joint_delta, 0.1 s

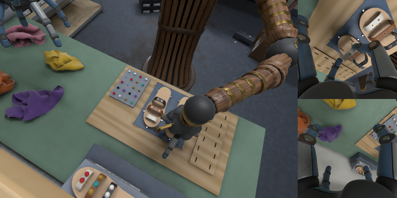R joints 93 92 -68 109 95 -95 -43, 555 -608 350, 28 1 -96, 47 87 14, 195, tips 0 -110 179, 109 0 179, 0 109 179, -109 0 179. L joints 11 81 -83 68 81 -96 126, 774 -28 109, -7 3 -100, -35 -94 0, 57, tips 0 38 179, 137 0 165, 0 -39 179, -134 0 167. Torso joints 265. Camera 945 -174 743, -42 0 -91, -13 99 6

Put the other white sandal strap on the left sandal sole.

R500500500499500500499500t500500500m500500500 L500492498500492507499485t500498499i501500499m500503499r494500495
